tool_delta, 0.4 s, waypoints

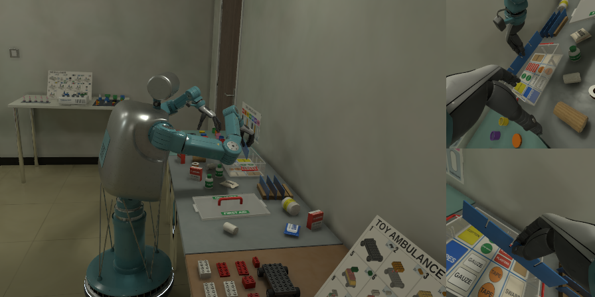R 158 557 1863, -4 98 20, 98 0 20, 0, tips 16 40 124, 20 55 125, 5 53 126. L -51 510 1974, 0 100 -1, -98 1 21, 96, tips 15 12 123, 21 -106 124, 4 -106 125. Base. Camera 1482, 2 30 95, 100 -7 0

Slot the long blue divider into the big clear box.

R498500499500500500501t501509497i500494498m500496498 L502499500500500500500 B500508505
